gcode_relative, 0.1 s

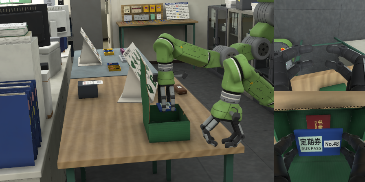R 592 -4 115, 0 -1 -100, 0 100 -1, 100, tips 18 -60 148, 18 56 147, -18 56 147, -18 -59 147. L 484 419 101, 21 0 -98, 98 0 21, 24, tips 19 20 131, 18 -20 131, -18 -20 131, -18 20 131. Base. Camera 814 1576 605, -6 -96 -26, -100 7 -4

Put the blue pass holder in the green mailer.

T1 G91 G1 X0.0 Y0.0 Z0.0 A0.1 B-0.2 C-0.1 S84.7
